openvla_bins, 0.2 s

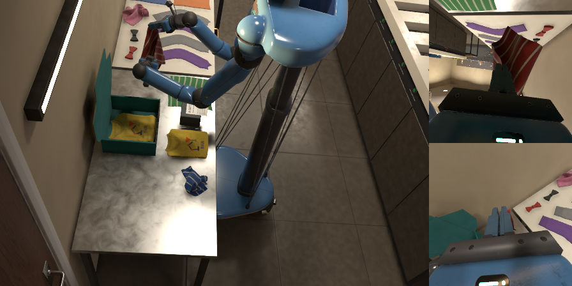R -314 -586 1980, -88 -1 47, 38 -61 69, 6. L -310 -421 2048, 16 -39 91, -95 -31 3, 2. Base. Camera 1653, 13 -60 -79

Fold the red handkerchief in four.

119 128 135 107 138 133 9 117 133 122 113 112 124 0 128 128 128
